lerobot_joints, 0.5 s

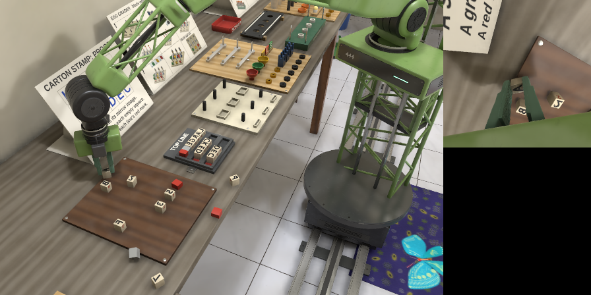R joints 8 66 63 0 52 104, 1087 -140 839, -1 0 -100, -93 37 1, 21. Torso joints 708. Base. Camera 1324 701 1611, -46 -61 -64, -80 60 0
{"j1.pos": 7.8, "j2.pos": 65.7, "j3.pos": 62.6, "j4.pos": 0.1, "j5.pos": 52.0, "j6.pos": 104.1, "grip.pos": 20, "t1.pos": 707.9, "forward.pos": 0.0, "left.pos": 0.0, "turn_left.pos": 0.0}

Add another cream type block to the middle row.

{"j1.pos": 7.7, "j2.pos": 62.8, "j3.pos": 65.0, "j4.pos": 0.1, "j5.pos": 52.5, "j6.pos": 105.1, "grip.pos": 11, "t1.pos": 707.9, "forward.pos": 0.0, "left.pos": -0.1, "turn_left.pos": 0.0}
